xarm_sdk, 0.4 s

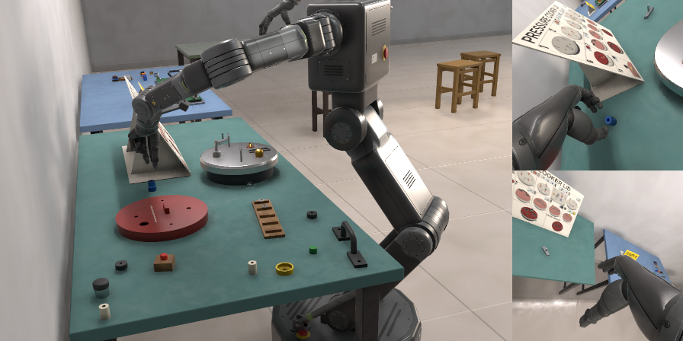R 393 -345 359, 0 0 -100, 94 34 0, 96, tips 15 -12 123, 21 106 124, 4 106 125, -13 107 122, -28 104 102. L 443 415 95, -1 0 -100, -81 58 1, 36, tips 15 -21 125, 24 -72 126, 6 -72 126, -10 -40 66, -22 -39 59. Base. Camera -567 1634 609, 45 -82 -34, -88 -46 -5
right.set_servo_cartesian([393.2, -345.0, 358.7, 179.9, 0.1, 110.0])
right.set_gripper_position(850)
right.move_thumb(15.0, -12.1, 123.0)
right.move_index(21.1, 105.7, 124.2)
right.move_middle(4.0, 106.4, 125.3)
right.move_ring(-12.5, 106.8, 121.6)
right.move_little(-28.2, 104.4, 102.2)
left.set_servo_cartesian([443.1, 415.0, 94.6, 179.7, -0.4, -125.8])
left.set_gripper_position(322)
left.move_thumb(14.8, -20.9, 124.7)
left.move_index(23.6, -72.5, 125.7)
left.move_middle(5.9, -72.1, 125.6)
left.move_ring(-9.7, -40.1, 66.2)
left.move_little(-21.7, -39.0, 59.4)
base.move(0.0, 0.0, 0.0)

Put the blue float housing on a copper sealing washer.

right.set_servo_cartesian([393.2, -345.1, 358.5, 179.9, 0.0, 110.0])
right.move_thumb(14.9, -12.0, 123.1)
right.move_index(21.1, 105.6, 124.2)
right.move_middle(3.9, 106.3, 125.3)
right.move_ring(-12.6, 106.7, 121.6)
right.move_little(-28.2, 104.3, 102.2)
left.set_servo_cartesian([456.5, 416.4, 54.5, 179.9, 0.2, -105.9])
left.set_gripper_position(323)
left.move_thumb(14.7, -20.9, 124.8)
left.move_index(24.1, -72.5, 125.4)
left.move_middle(5.9, -72.0, 125.6)
left.move_ring(-9.7, -40.0, 66.0)
left.move_little(-21.4, -39.0, 59.1)
base.move(0.1, -0.1, 0.0)
